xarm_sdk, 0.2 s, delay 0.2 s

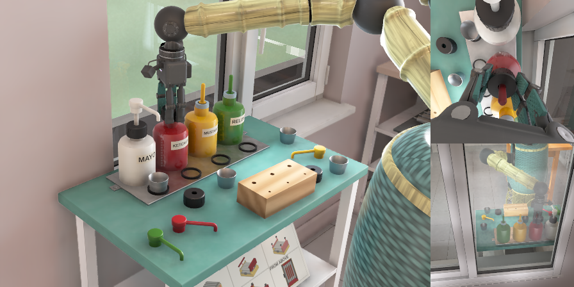R 838 60 159, 1 0 -100, 98 -18 1, 48. Camera -298 719 751, 72 -51 -46, -56 -83 5
arm.set_servo_cartesian([837.7, 60.4, 158.7, 179.6, -0.1, 79.9])
arm.set_gripper_position(364)

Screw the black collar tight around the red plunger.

arm.set_servo_cartesian([837.4, 59.5, 157.8, 180.2, -0.2, 29.0])
arm.set_gripper_position(321)
